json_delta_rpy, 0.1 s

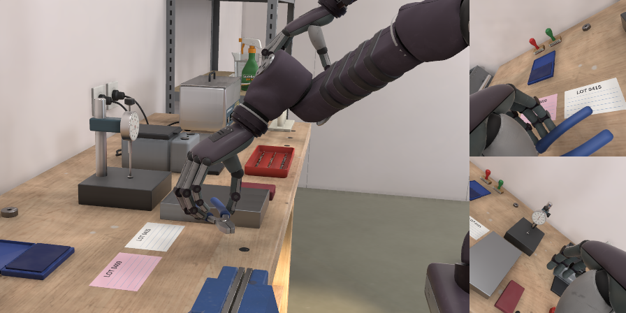R 473 -299 273, 0 0 -100, 100 0 0, 114, tips 15 -24 137, 21 109 141, 4 109 141, -13 110 136, -28 111 118. L 589 30 79, 0 0 -100, -89 -47 0, 43, tips 15 -11 140, 21 -70 141, 4 -69 141, -13 -65 136, -27 -64 121. Camera 396 955 409, 16 -96 -24, -98 -18 3

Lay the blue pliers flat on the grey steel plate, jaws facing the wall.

{"left": {"position": {"x": 0.3, "y": -7.3, "z": 1.2}, "rotation": {"roll": 0.1, "pitch": 0.1, "yaw": -4.1}, "grip": 0.25}}
